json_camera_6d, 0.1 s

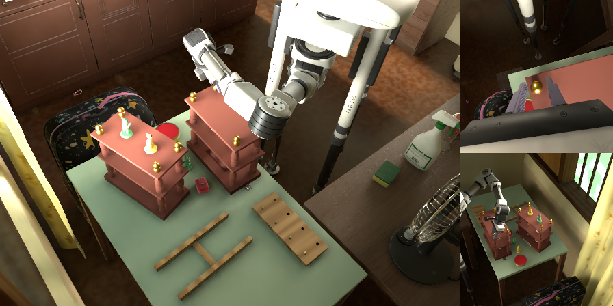R -48 -238 1452, 23 43 87, 58 66 -48, 39. Base. Camera 1276, 5 -61 -79
{"arm": {"position": [-0.048, -0.238, 1.452], "rotation": [0.785, -0.613, 0.093, 0.576, 0.665, -0.476], "gripper": 0.039}, "base": [0.000, 0.000, 0.000]}

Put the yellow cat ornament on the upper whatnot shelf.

{"arm": {"position": [-0.053, -0.248, 1.431], "rotation": [0.789, -0.607, 0.089, 0.569, 0.668, -0.480], "gripper": 0.039}, "base": [0.000, 0.000, 0.000]}
